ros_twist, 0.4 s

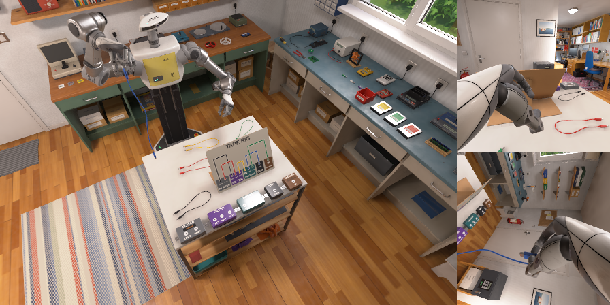R 742 -208 820, 78 -8 -62, 14 99 5, 0, tips 18 42 122, 19 60 123, 7 49 68, -11 47 60. L 562 252 248, 39 -59 -71, -92 -16 -37, 14, tips 16 -29 122, 18 -72 124, 7 -47 80, -11 -44 71. Base. Camera 1685 -165 1408, -56 23 -79, 40 92 -2

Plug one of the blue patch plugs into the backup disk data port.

right_twist: {linear: {x: 0.000, y: 0.000, z: 0.000}, angular: {x: 0.00, y: 0.00, z: 0.00}}
right_gripper: {position: 0.000}
right_thumb: {thumb_x: 0.000, thumb_y: 0.000, thumb_z: 0.000}
right_index: {index_x: 0.000, index_y: 0.000, index_z: 0.000}
right_middle: {middle_x: 0.000, middle_y: 0.000, middle_z: 0.000}
right_ring: {ring_x: 0.000, ring_y: 0.000, ring_z: 0.000}
left_twist: {linear: {x: 0.000, y: 0.000, z: 0.000}, angular: {x: 0.00, y: 0.00, z: 0.00}}
left_gripper: {position: 0.014}
left_thumb: {thumb_x: 0.000, thumb_y: 0.000, thumb_z: 0.000}
left_index: {index_x: 0.000, index_y: 0.000, index_z: 0.000}
left_middle: {middle_x: 0.000, middle_y: 0.000, middle_z: 0.000}
left_ring: {ring_x: 0.000, ring_y: 0.000, ring_z: 0.000}
cmd_vel: {linear: {x: 0.000, y: 0.000}, angular: {z: 0.000}}
